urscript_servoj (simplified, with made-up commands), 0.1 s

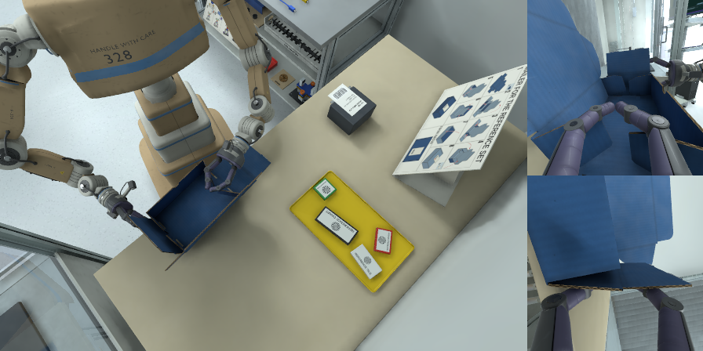R joints 36 43 -100 83 60 1 72, 498 -227 868, 90 43 5, 5 -22 97, 47, tips 0 -32 146, 0 31 147. L joints 21 14 -30 78 -35 9 103, 482 0 880, 49 -87 -8, -87 -48 -8, 0, tips 0 8 145, 0 -8 146. Torso joints 491. Base. Camera 873 -12 1860, -33 17 -93, 48 88 -1
right: servoj([0.6312, 0.7582, -1.7481, 1.4530, 1.0520, 0.0092, 1.2482])
right: rq_move(161)
right: set_thumb([0.000, -0.032, 0.146])
right: set_index([0.000, 0.031, 0.147])
left: servoj([0.3713, 0.2493, -0.5273, 1.3601, -0.6030, 0.1574, 1.7966])
left: rq_move(255)
left: set_thumb([0.000, 0.008, 0.145])
left: set_index([0.000, -0.008, 0.146])
set_torso([0.491])
set_base([0.000, 0.000, 0.0000])

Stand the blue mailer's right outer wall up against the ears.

right: servoj([0.7652, 0.8024, -1.8369, 1.5119, 0.9187, 0.0002, 1.0086])
right: rq_move(160)
left: servoj([0.3677, 0.2458, -0.5332, 1.3348, -0.5942, 0.1831, 1.7701])
left: rq_move(254)
left: set_index([0.000, -0.008, 0.145])
set_torso([0.490])
set_base([0.000, 0.000, -0.0001])
